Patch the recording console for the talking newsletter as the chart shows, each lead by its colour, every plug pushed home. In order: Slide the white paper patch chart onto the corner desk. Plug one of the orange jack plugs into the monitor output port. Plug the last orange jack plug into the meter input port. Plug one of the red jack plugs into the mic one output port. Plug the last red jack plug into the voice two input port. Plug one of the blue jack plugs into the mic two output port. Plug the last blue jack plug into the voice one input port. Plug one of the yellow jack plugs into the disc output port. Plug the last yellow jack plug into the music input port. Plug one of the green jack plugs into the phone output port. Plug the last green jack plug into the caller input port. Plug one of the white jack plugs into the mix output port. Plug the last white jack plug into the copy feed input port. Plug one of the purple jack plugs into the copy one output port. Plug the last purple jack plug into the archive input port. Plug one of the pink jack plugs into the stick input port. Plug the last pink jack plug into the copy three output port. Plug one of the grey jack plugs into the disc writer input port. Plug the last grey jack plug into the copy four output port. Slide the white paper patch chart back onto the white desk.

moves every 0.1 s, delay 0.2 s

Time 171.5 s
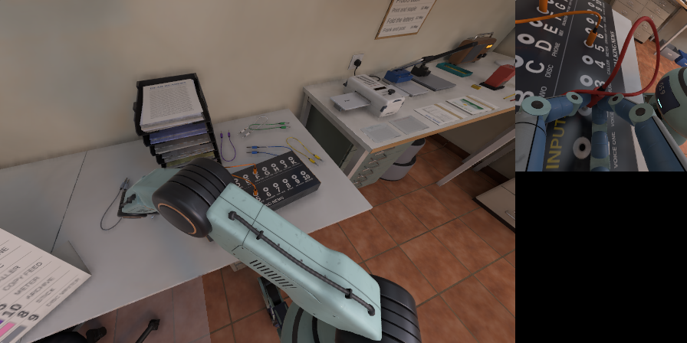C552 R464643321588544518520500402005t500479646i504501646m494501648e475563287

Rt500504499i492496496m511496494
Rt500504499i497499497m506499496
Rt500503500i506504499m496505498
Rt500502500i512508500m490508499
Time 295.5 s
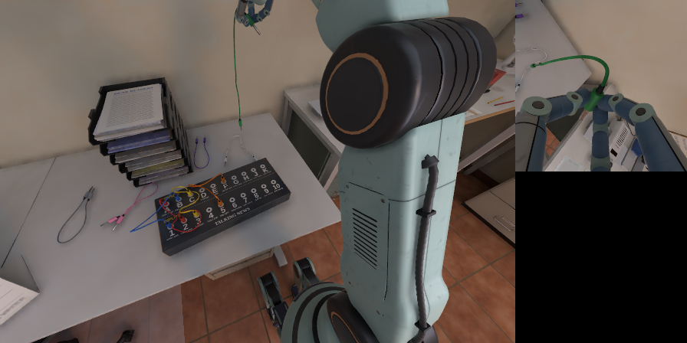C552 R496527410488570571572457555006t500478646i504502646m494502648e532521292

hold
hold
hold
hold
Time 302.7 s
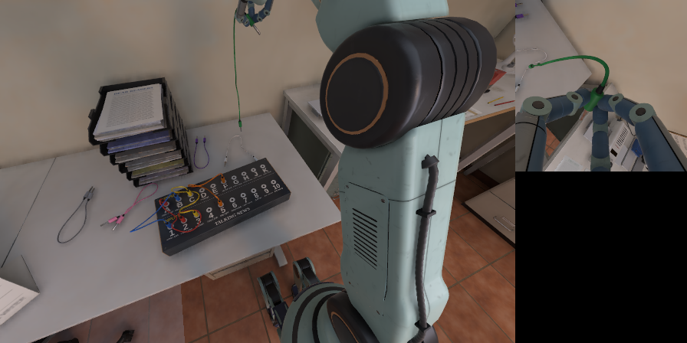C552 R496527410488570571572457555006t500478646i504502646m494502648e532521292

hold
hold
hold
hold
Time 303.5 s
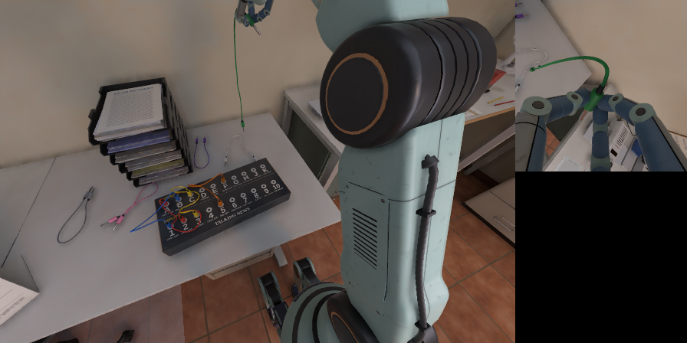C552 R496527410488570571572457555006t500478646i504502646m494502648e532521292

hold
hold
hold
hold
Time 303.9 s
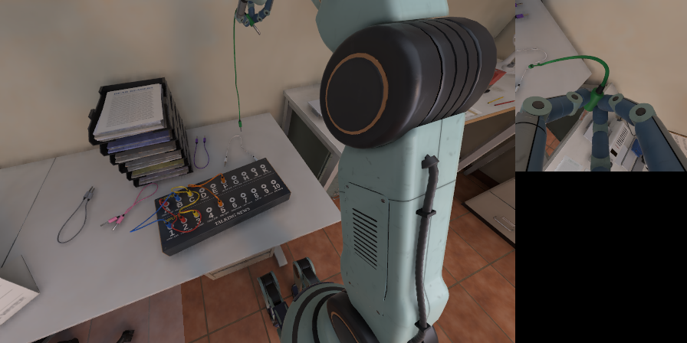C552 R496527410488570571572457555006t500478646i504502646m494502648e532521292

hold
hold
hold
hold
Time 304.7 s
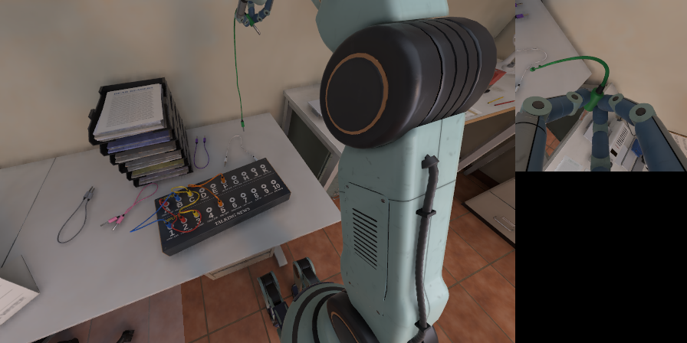C552 R496527410488570571572457555006t500478646i504502646m494502648e532521292

hold
hold
hold
hold
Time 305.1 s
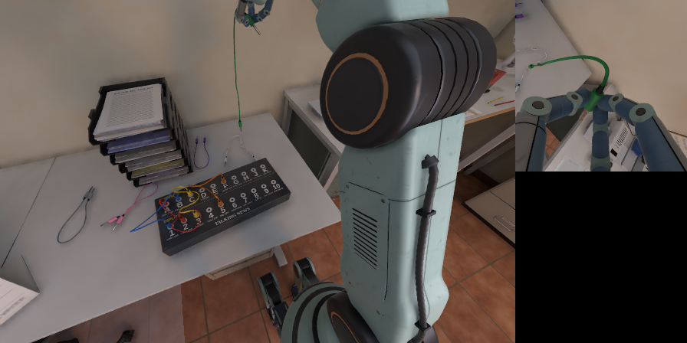C552 R496527410488570571572457555006t500478646i504502646m494502648e532521292

hold
hold
hold
hold
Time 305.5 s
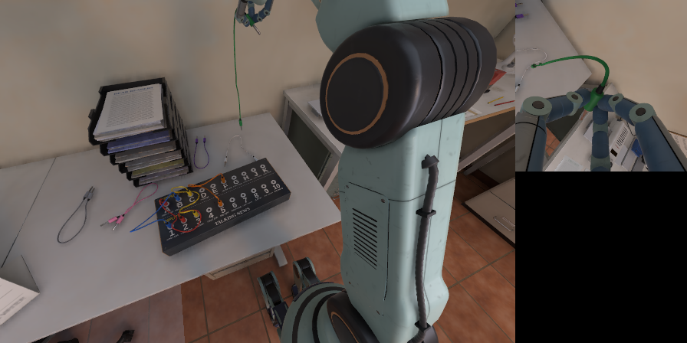C552 R496527410488570571572457555006t500478646i504502646m494502648e532521292

hold
hold
hold
hold
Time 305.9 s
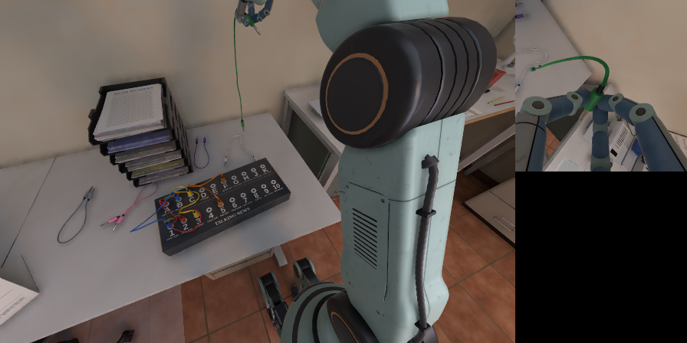C552 R496527410488570571572457555006t500478646i504502646m494502648e532521292

hold
hold
hold
hold
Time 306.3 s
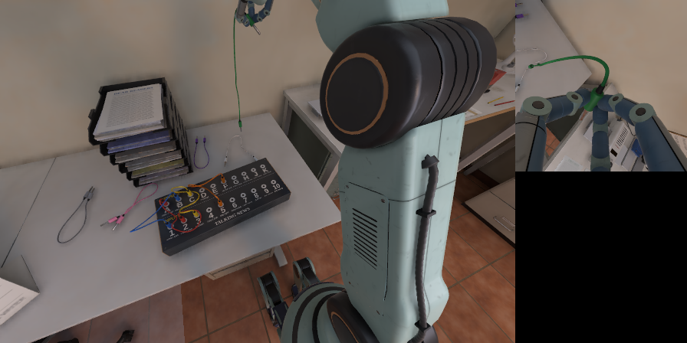C552 R496527410488570571572457555006t500478646i504502646m494502648e532521292

hold
hold
hold
hold
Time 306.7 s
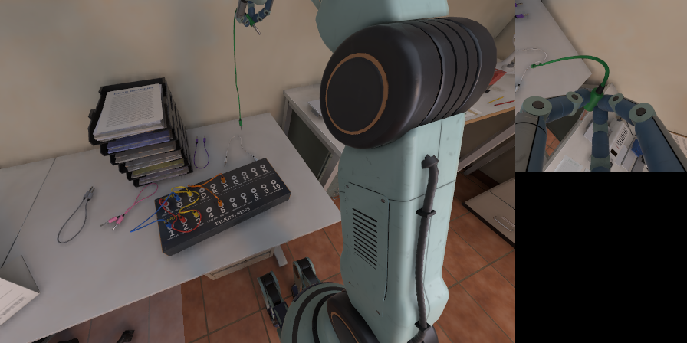C552 R496527410488570571572457555006t500478646i504502646m494502648e532521292

hold
hold
hold
hold
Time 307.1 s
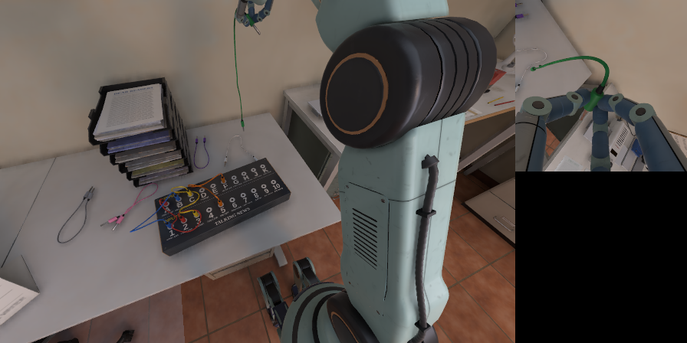C552 R496527410488570571572457555006t500478646i504502646m494502648e532521292

hold
hold
hold
hold
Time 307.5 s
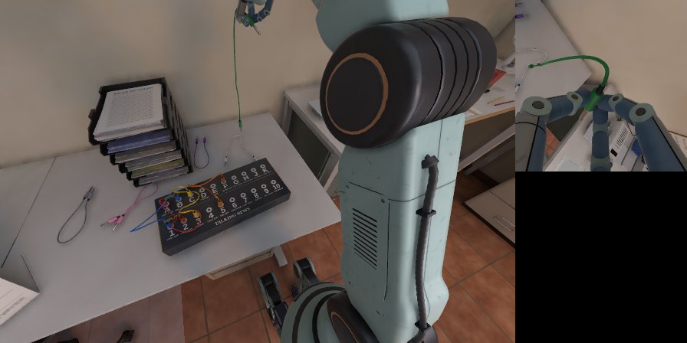C552 R496527410488570571572457555006t500478646i504502646m494502648e532521292

hold
hold
hold
hold
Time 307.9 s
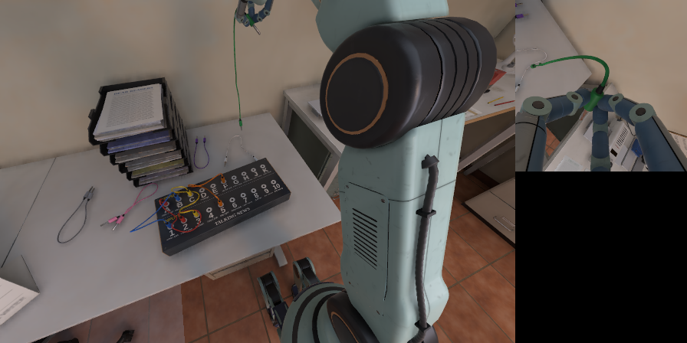C552 R496527410488570571572457555006t500478646i504502646m494502648e532521292

hold
hold
hold
hold
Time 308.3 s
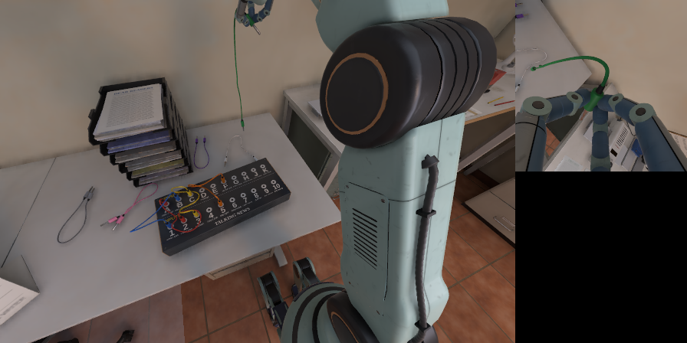C552 R496527410488570571572457555006t500478646i504502646m494502648e532521292

hold
hold
hold
hold
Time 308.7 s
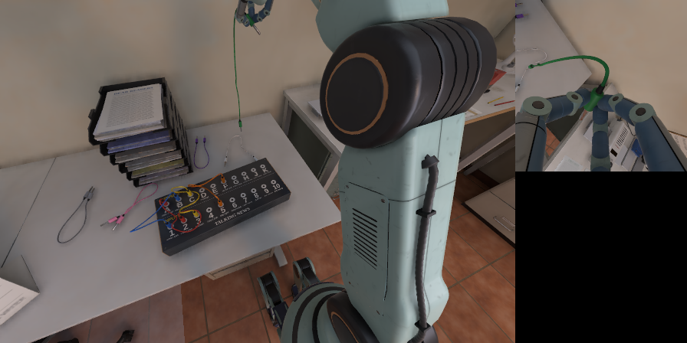C552 R496527410488570571572457555006t500478646i504502646m494502648e532521292

hold
hold
hold
hold
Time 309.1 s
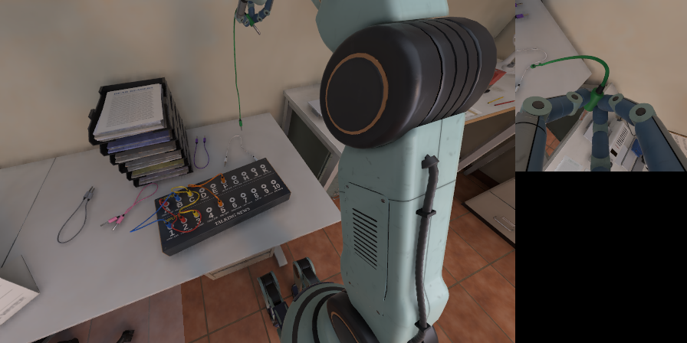C552 R496527410488570571572457555006t500478646i504502646m494502648e532521292

hold
hold
hold
hold
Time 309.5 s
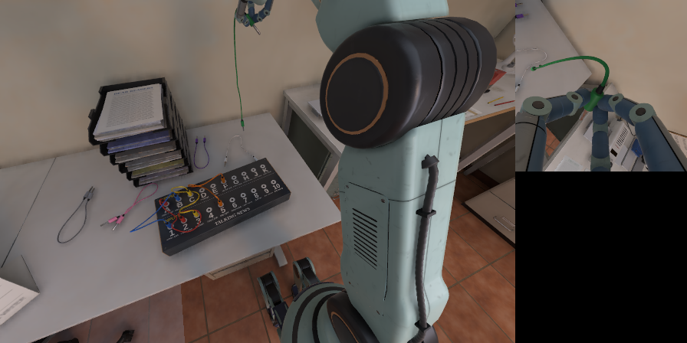C552 R496527410488570571572457555006t500478646i504502646m494502648e532521292

hold
hold
hold
hold
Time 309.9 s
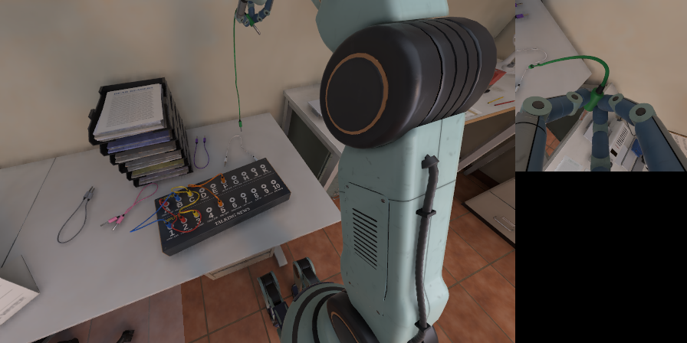C552 R496527410488570571572457555006t500478646i504502646m494502648e532521292

hold
hold
hold
hold
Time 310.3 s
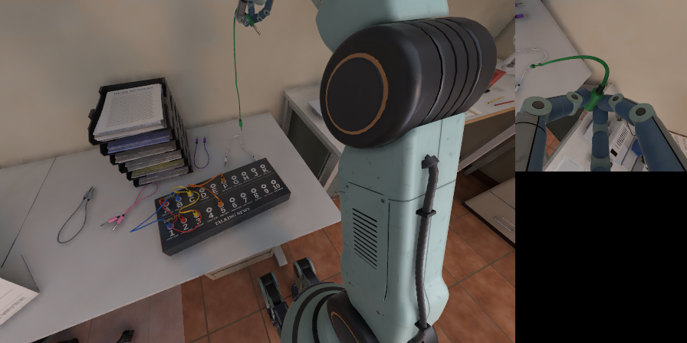C552 R496527410488570571572457555006t500478646i504502646m494502648e532521292

hold
hold
hold
hold
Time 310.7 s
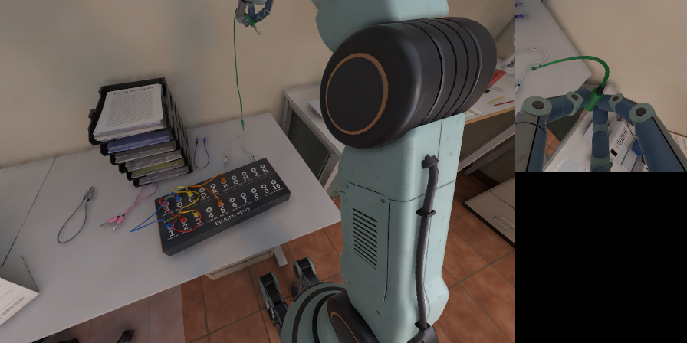C552 R496527410488570571572457555006t500478646i504502646m494502648e532521292

hold
hold
hold
R502500496
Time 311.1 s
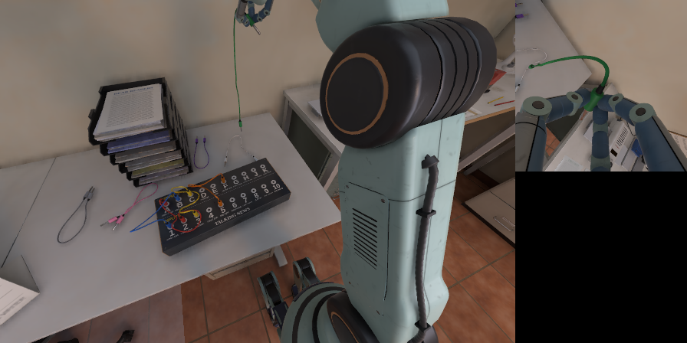C552 R496527410488570571572457555006t500478646i504502646m494502648e532521292

R504500492
R507499485
R509499479
R512500473497498499500
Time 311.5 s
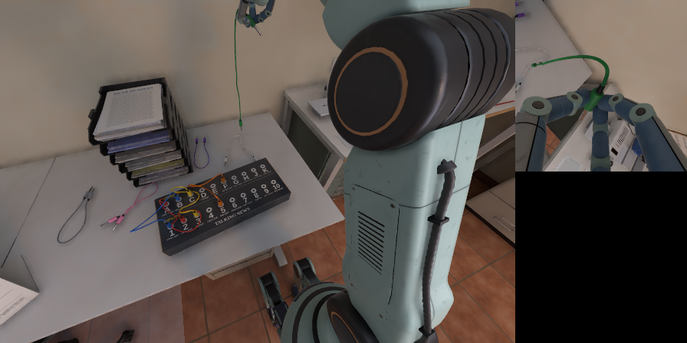C552 R498527407488570571572457555006t500478646i504502646m494502648e534517287

R514500470495495498500
R516500468494493497500
R518499465493492497500
R518499464491491496500
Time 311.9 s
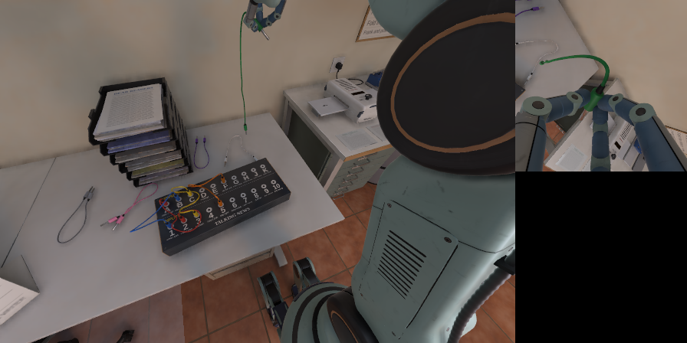C552 R504527394486574566567458561006t500478646i504502646m494502648e539511275

R518499465491490496500
R517499467491490497500
R517501467490489497500
R515511471490488497500
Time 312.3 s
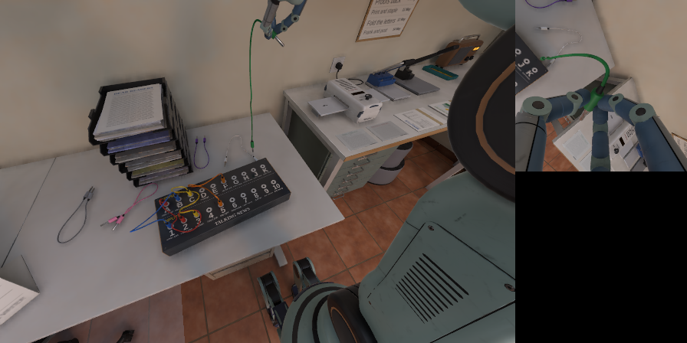C552 R511527378481582554555463575006t500478646i504502646m494502648e543508265

R513524475489487497500
R508540481487483498500
R502553488485480498500
R492559495484477499500
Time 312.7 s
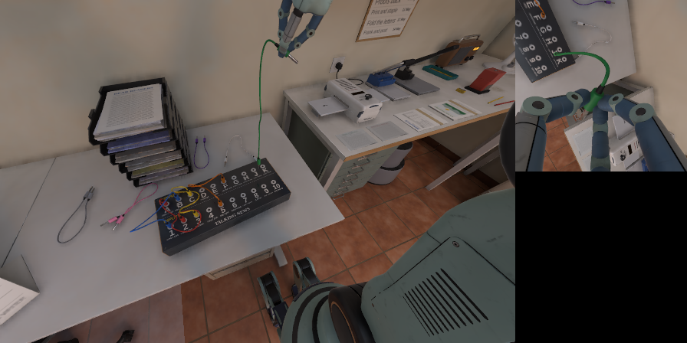C552 R516537366475590536535474590006t500478646i504502646m494502648e544507261

R480560498483475501500
R468556499484475503500
R459553498484474506500t500514494i482490487m521489485
R451547496484473509500t500513494i484491488m519490486
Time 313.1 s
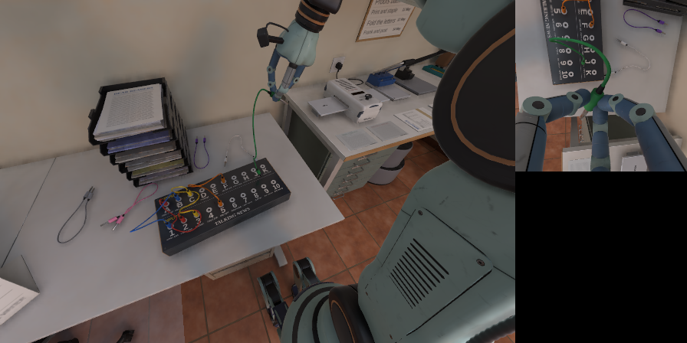C552 R508563363467594503500497600006t500478646i504502646m494502648e542511275

R445542494484474511500t500514494i482490487m521489485
R439538491485475513500t500516493i480489485m523488483
R436535488485476516500t500517492i479489484m524487482
R435535486486478518500
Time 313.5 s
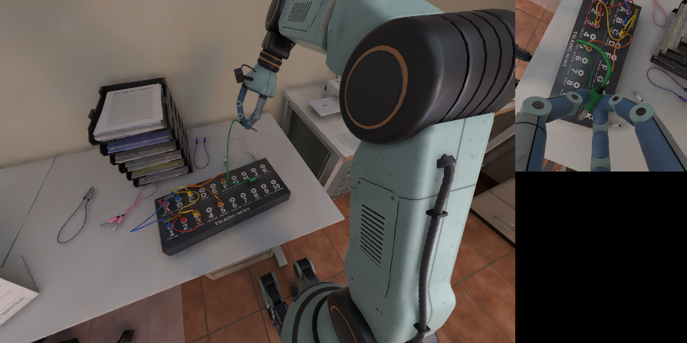C552 R484582359459585466460517590006t500478646i504502646m494502648e534523297

R434536485487481519500
R435539484488484520500
R441542485489487520500
R451550487491489519500
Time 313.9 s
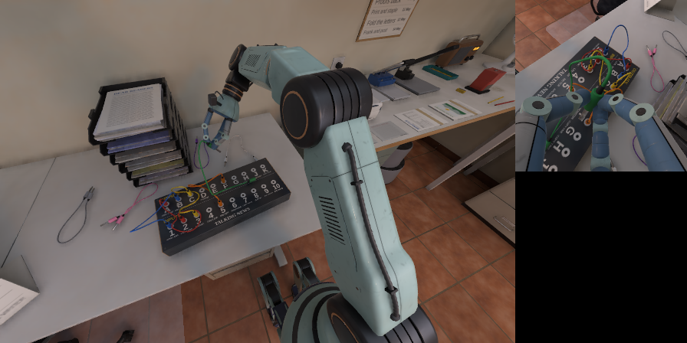C552 R456598352454563438430518570006t500478646i504502646m494502648e521542313

R464556491493492516500
R479561495495496512500
R491561498497499507500
R498550500499500503500
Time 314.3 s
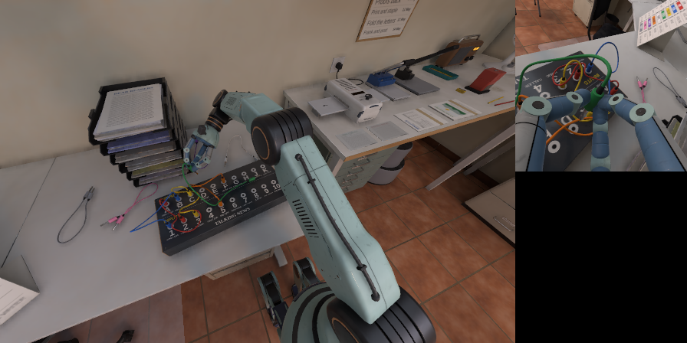C552 R439621347451544425418507557006t500478646i504502646m494502648e510564322

R500538501
R500521501t500515493i481490486m522488484
Rt500512495i485492490m518491488
hold
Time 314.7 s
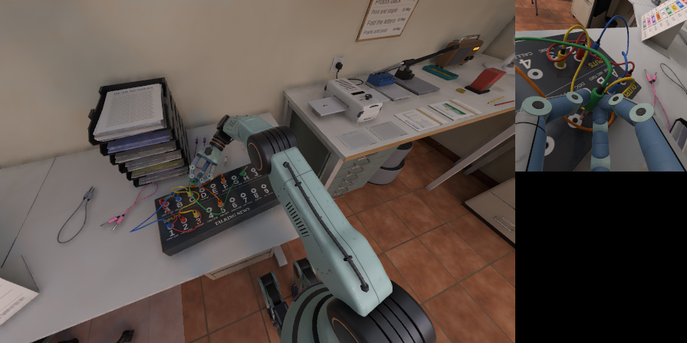C552 R439638347450542424418505557006t500478646i504502646m494502648e509575325

hold
hold
hold
hold
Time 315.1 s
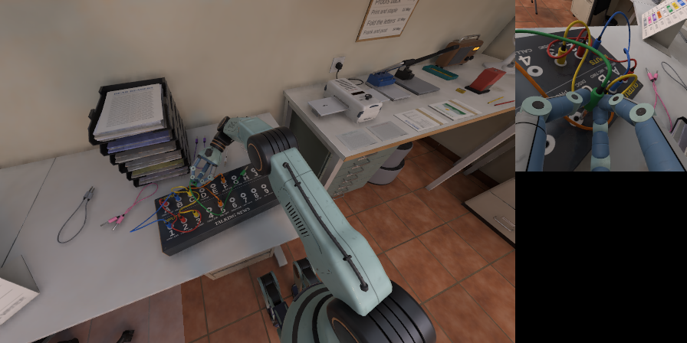C552 R439638347450542425418505557006t500478646i504502646m494502648e509575325

hold
R503501498i483491488m519490486
R505502497501500501500t500513494m520490486
R503502498
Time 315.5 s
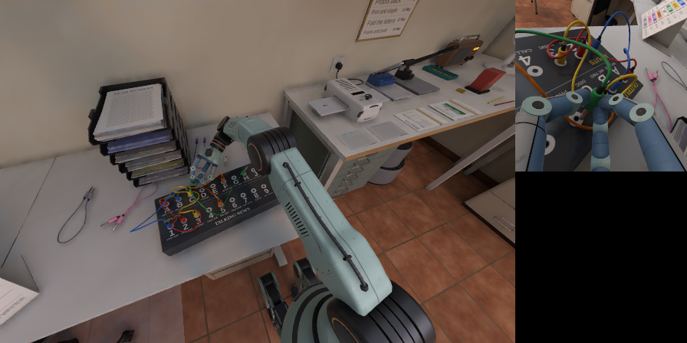C552 R439638346450542425418505557006t500478646i504502646m494502648e509574325

R501504499
R500506500m520489486
R500507500t500514494i482491488
R501505502
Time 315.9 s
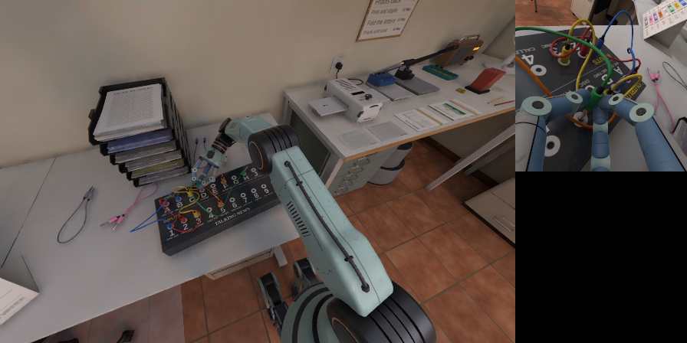C552 R440640346449543425418504557006t500478646i504502646m494502648e509573325

R503503504
R503501504
R503501504
R502502503
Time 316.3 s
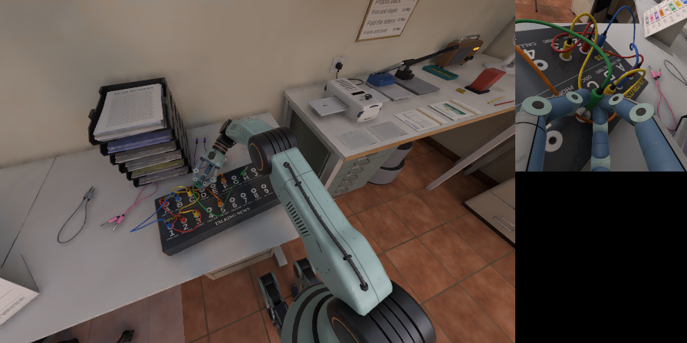C552 R441641347449543425418504557006t500478646i504502646m494502648e510575326

R501503501
R500504500
R500505500t500516493i480489486m523488484
R500505501t500517492i478488483m525487481
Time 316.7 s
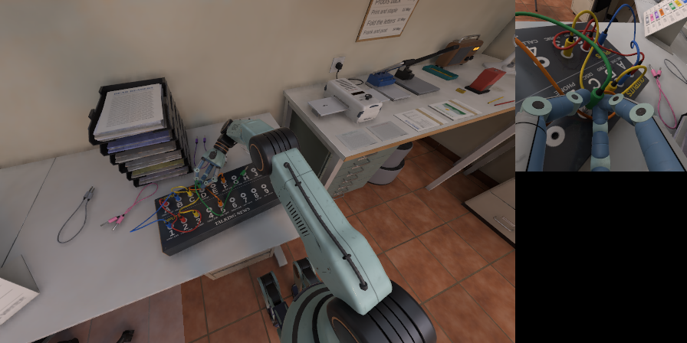C552 R441642348449543425418504558006t500478646i505502646m494502648e510576326

Rt500519491i475487481m526486479
hold
hold
hold
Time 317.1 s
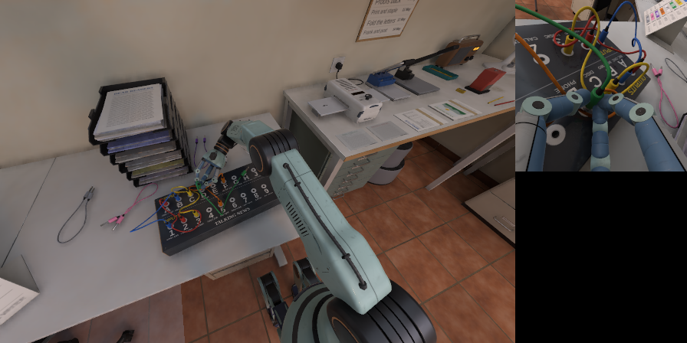C552 R441643348449543425418504558005t500478646i505501646m495502648e510577326

hold
hold
Ri476488482m526487480
Rt500514494i485493489m516492487
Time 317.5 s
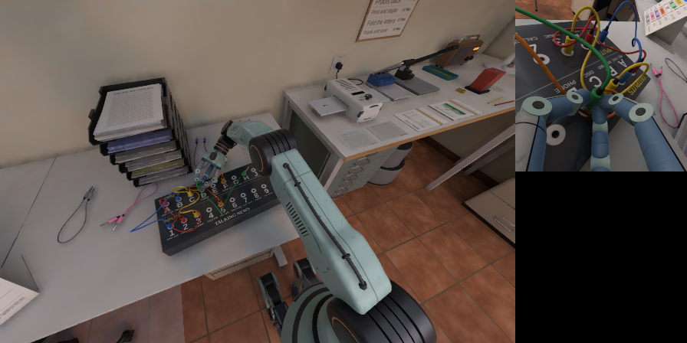C552 R441643348449543425418504558005t500478646i505501646m495502648e510577326

Rt500507498i502502497m499502496
Rt500501500i512508500m489508499
Ri513508501m488508500
R500500500i512506502
Rt500501500i506503501
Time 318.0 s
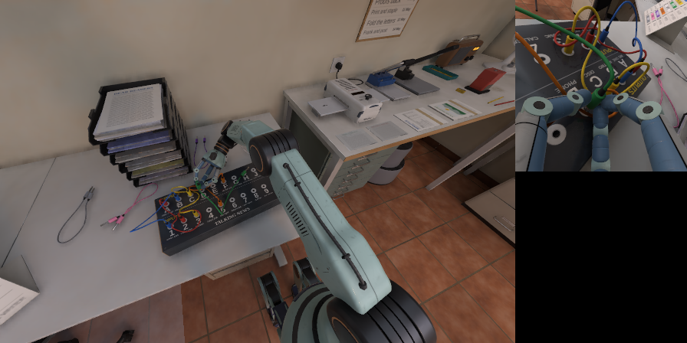C552 R441643348449543425418504557017t500479647i512507646m488507646e510577326

hold
R499500500501500499500m494503501
R499499499506501495500t500502500
R499498498511503490500m493503502
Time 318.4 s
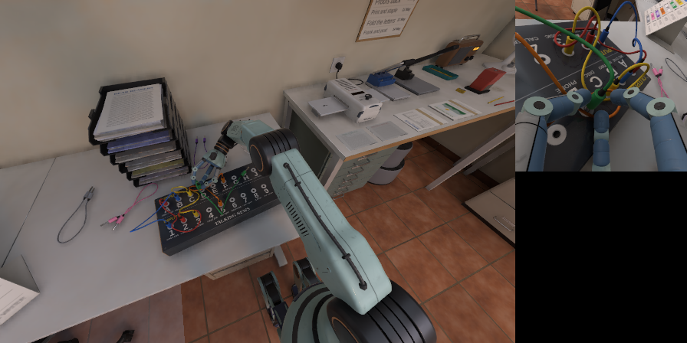C552 R441643348450544425418504558023t500479647i518510647m486509646e510576326

R499497497516505486500m493502502
R499496497519505483500
R499496495521505481500t500502499m500499500
R499496494523506480500m503499499
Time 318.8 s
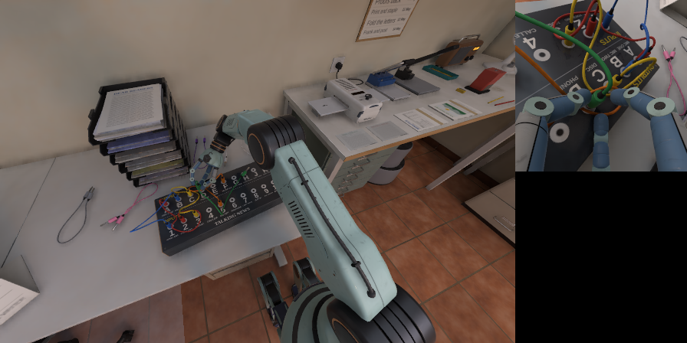C552 R441643347456568441423507564028t500479647i518510647m479511647e509559319

R500493494524506479500
R500492494523506479500
R499492494522506480500t500499500
R499492495520505482500
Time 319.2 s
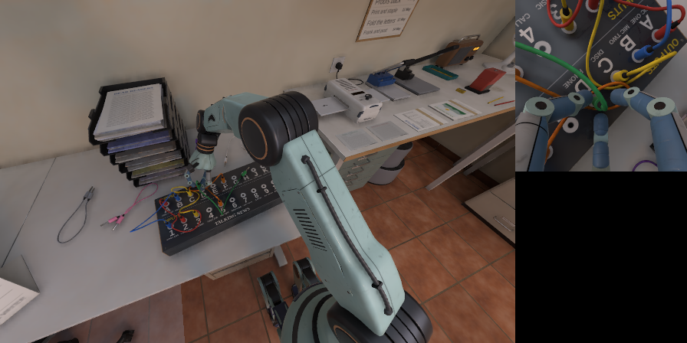C552 R442641346477593471431506573025t500481646i518510647m482511646e507542305

R500493495518504485500
R500495496514504488500
R500496498508502493500
R500499499
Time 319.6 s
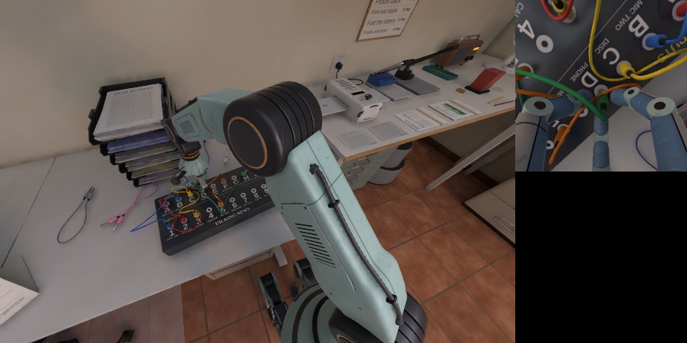C552 R442638344497600498438500578026t500480646i518510647m482511646e504536296

R500500500500500499500
hold
hold
R498500500t500504500i495497500m504498500
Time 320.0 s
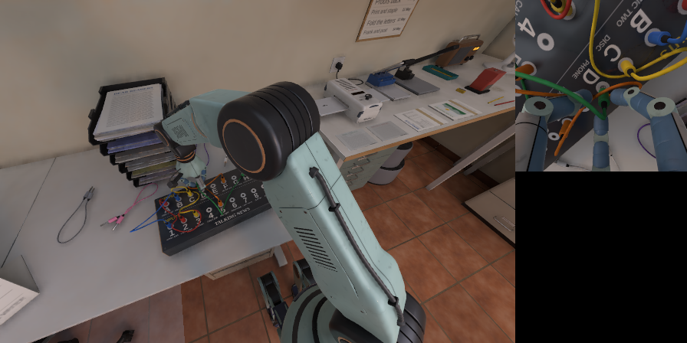C552 R442638344500600500438500578026t500480646i518510647m482511646e503536296

R497499500501500500500
Rt500504500m504498500
Rt500505500i495497500m504498500
R500500500i495497500m504498500
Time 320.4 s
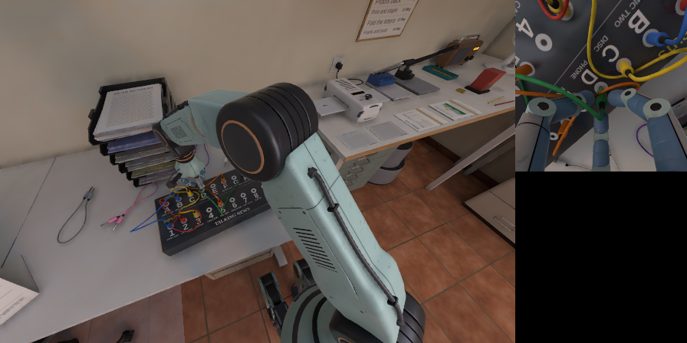C552 R441638344500600500438500578017t500483646i514508647m485509646e503536295

Rt500504500i495497500m504497500
R500501500t500505500i495497499m504497500
R501503500i499499499m502499500
R501507501t500503499i495497498m505498498
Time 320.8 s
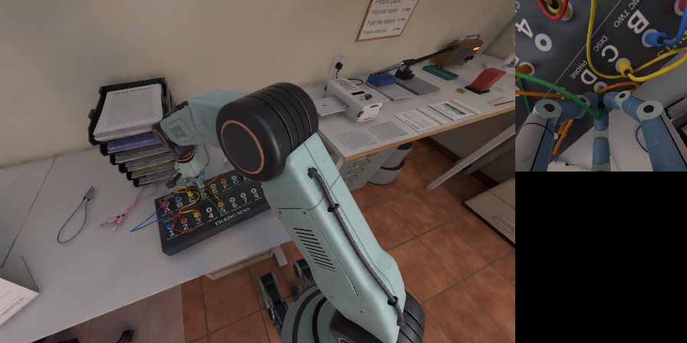C552 R441638344500600500438500578009t500488647i510505647m488506647e503536295

R501510500t500506497i490495495m509495495
R500513500
R500516500
R500515500
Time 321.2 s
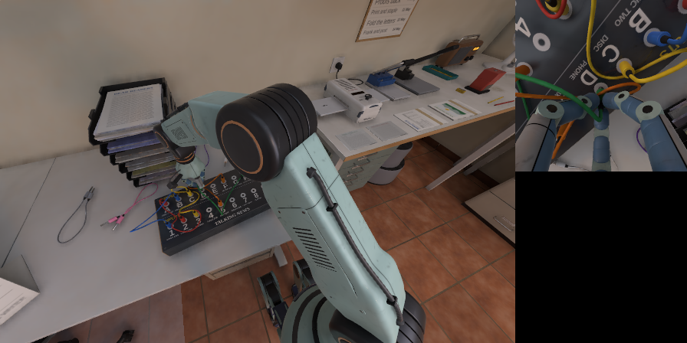C552 R441640345500600501438499578007t500489646i509505647m490507647e502537296

R500511500
hold
hold
Rt500504498i492496496m507496497
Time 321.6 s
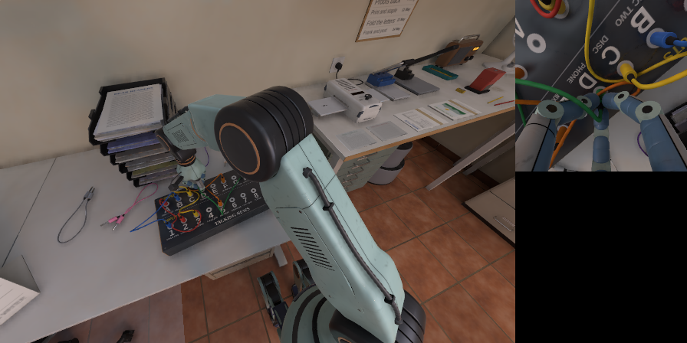C552 R441642345500600501438499578007t500489646i509505647m489506646e501538297

Rt500499499i498500498m502499498
R501506500t500494500i505503500m496502500
R501502500t500492500i507505500m494503500
R500488500t500492501i508505501m493504501
R500470500
R500454499t500499500i502501500m498501500
